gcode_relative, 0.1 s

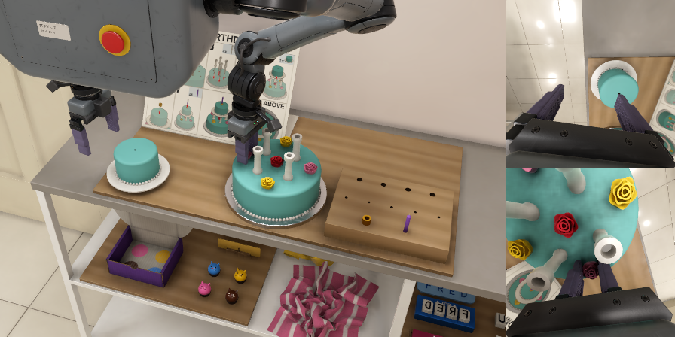R 346 -116 120, 0 0 -100, -96 29 0, 29. L 228 215 185, -1 -5 -100, 98 -22 0, 94. Base. Camera -750 -444 1054, 73 21 -65, 28 -96 1

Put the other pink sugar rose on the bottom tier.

T1 G91 G1 X0.0 Y0.0 Z0.0 A0.0 B0.0 C0.0 S43.2
